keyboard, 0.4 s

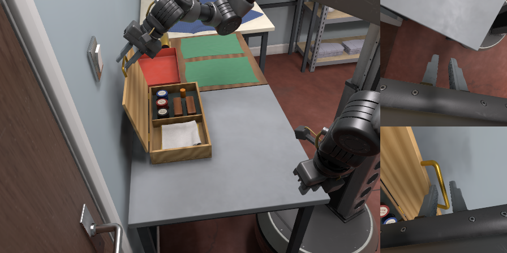R -240 466 863, -74 67 -7, -67 -74 -7, 23. L 246 609 453, -7 97 25, 95 0 30, 20. Camera 1553, -4 66 75, 100 6 0

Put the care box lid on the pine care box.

R> x23
